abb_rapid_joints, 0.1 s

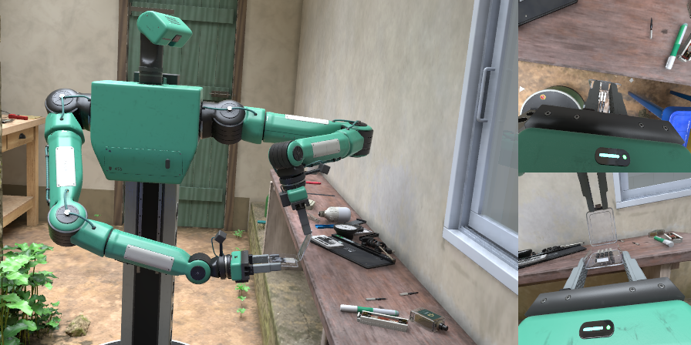R joints 46 -10 -98 70 -134 -21 1, 388 400 851, 3 99 14, 100 -3 2, 60. L joints 44 86 -51 132 -112 100 132, 390 475 951, 1 34 -94, 100 -4 0, 17. Torso joints 634. Camera 1806 234 1355, -98 7 -18, 6 100 7
T_ROB_R: MoveAbsJ [45.9,-9.5,-98.0,69.8,-134.2,-21.2,1.4], vmax, fine, tool0;
T_ROB_R: g_MoveTo 60.5;
T_ROB_L: MoveAbsJ [43.7,86.1,-50.6,131.8,-111.6,100.2,131.9], vmax, fine, tool0;
T_ROB_L: g_MoveTo 17.0;
Set_torso [633.6];

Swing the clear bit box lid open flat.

T_ROB_R: MoveAbsJ [45.8,-9.5,-97.9,69.9,-134.3,-21.4,1.3], vmax, fine, tool0;
T_ROB_R: g_MoveTo 50.6;
T_ROB_L: MoveAbsJ [43.1,87.3,-50.9,131.0,-111.7,98.4,130.7], vmax, fine, tool0;
T_ROB_L: g_MoveTo 32.0;
